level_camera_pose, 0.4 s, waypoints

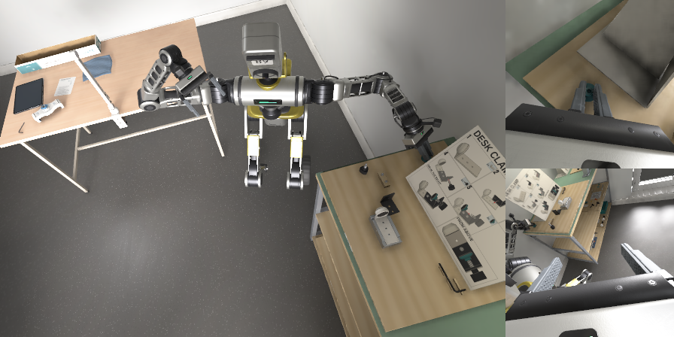R -248 805 759, 57 59 -57, -78 16 -60, 110. L 560 1068 646, 49 70 -51, -72 0 -69, 15. Base. Camera 1106, -10 86 51, 99 11 0
R438701440557559443422516440110 L640767411549570449428500431015 B500500500

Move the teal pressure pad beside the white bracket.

L634756410546570446424501435000
